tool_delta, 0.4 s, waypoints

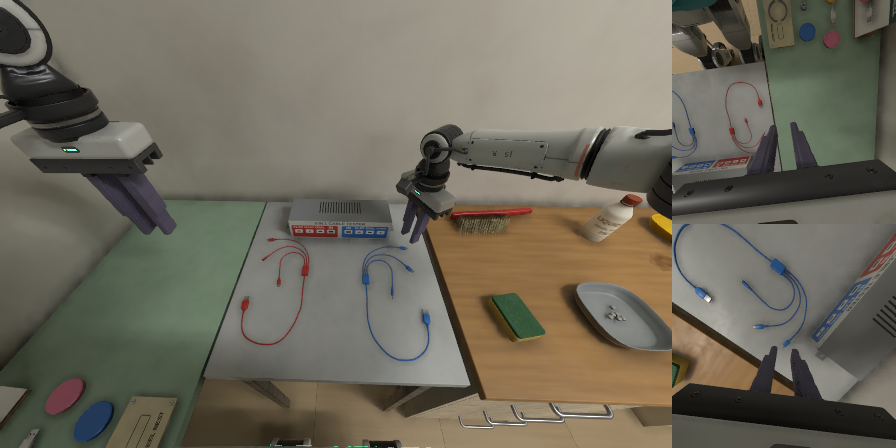R 204 460 409, 0 100 0, -44 0 90, 25. L -308 278 268, 0 100 0, -100 0 1, 25. Base. Head 1 46. Camera 528, 0 72 70, 100 0 0

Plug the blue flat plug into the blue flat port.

R510509528500500560500 L500500500500500500500 B500500500
